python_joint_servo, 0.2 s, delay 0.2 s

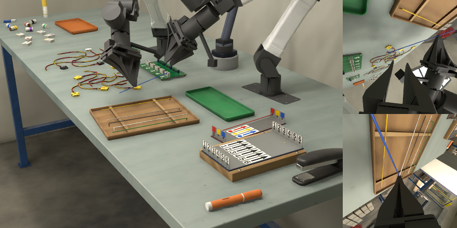R joints 42 42 70 24 78 40, 451 142 898, 36 62 -69, -24 78 57, 1. L joints 36 -31 143 16 82 -48, 314 128 932, 54 -56 -63, 83 23 51, 26. Camera 1158 1429 1406, -50 -78 -38, -83 55 -3
right.servo_j([0.738, 0.730, 1.215, 0.417, 1.356, 0.705])
right.gripper.move(0.001)
left.servo_j([0.625, -0.533, 2.504, 0.286, 1.435, -0.831])
left.gripper.move(0.026)

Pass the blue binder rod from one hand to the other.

right.servo_j([0.716, 0.663, 1.225, 0.577, 1.211, 0.444])
right.gripper.move(0.000)
left.servo_j([0.796, -0.526, 2.571, 0.104, 1.447, -0.942])
